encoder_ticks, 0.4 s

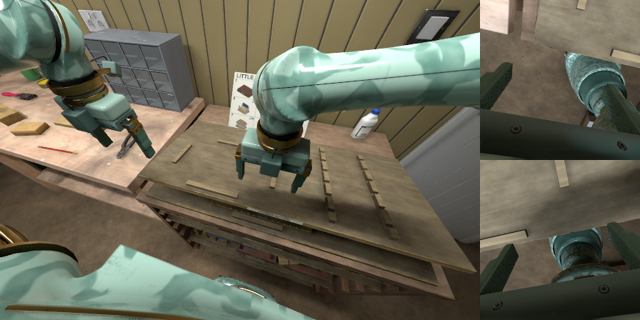R joints 116 9 -97 110 135 -96 127, 348 21 219, 0 0 -100, 0 -100 0, 110. L joints 157 82 -130 134 152 -123 94, 313 344 265, 0 0 -100, 0 -100 0, 110. Torso joints 332. Base. Head 17 50. Camera 142 22 524, 61 19 -77, 29 -96 0
3370,2155,940,3304,3587,960,3495,110,3839,2981,566,3576,3772,650,3113,110,332,0,0,2048,2242,2617

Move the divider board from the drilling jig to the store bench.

3345,2242,924,3307,3590,932,3424,55,3653,2897,643,3481,3681,758,3022,64,332,0,0,2048,2242,2617
